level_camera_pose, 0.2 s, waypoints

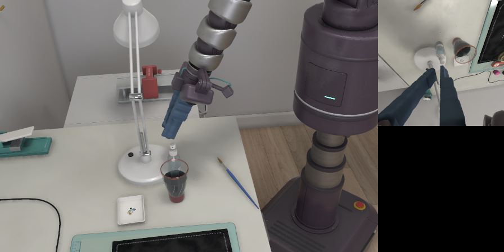R -83 706 914, -43 90 -8, 10 -4 -99, 14. Camera 863, -2 60 80, 100 4 0
R479677479457590492510496401014

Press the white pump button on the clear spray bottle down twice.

R480678478458590492511496401014
